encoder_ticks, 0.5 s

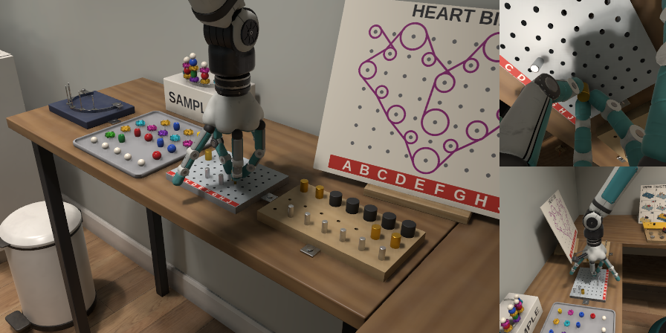R joints -3 52 93 0 35 96, 626 34 843, 0 0 -100, -4 -100 0, 11, tips 0 -12 147, 102 -33 138, 9 11 147, -8 11 147, -103 -33 138. Torso joints 756. Base. Camera 53 -538 1280, 64 60 -47, 68 -73 -1
2010,2645,3106,2047,2441,3137,11,0,-12,147,102,-33,138,9,11,147,-8,11,147,-103,-33,138,756,0,0,2048

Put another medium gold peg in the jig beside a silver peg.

2010,2647,3106,2047,2438,3137,0,0,-9,145,102,-33,137,6,7,145,-6,8,145,-102,-34,138,756,0,0,2048
